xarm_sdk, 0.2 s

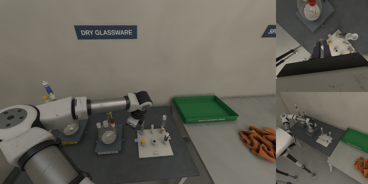R 639 6 257, 20 23 -95, 87 -49 7, 11. Base. Camera 258 -5 743, 82 -5 -56, -6 -100 0
arm.set_servo_cartesian([638.9, 6.0, 257.0, 176.0, -17.5, 61.6])
arm.set_gripper_position(83)
base.move(0.0, 0.0, 0.0)

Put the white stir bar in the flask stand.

arm.set_servo_cartesian([635.1, 45.2, 265.6, 177.2, -24.3, 54.2])
arm.set_gripper_position(0)
base.move(-0.1, -0.2, 0.0)
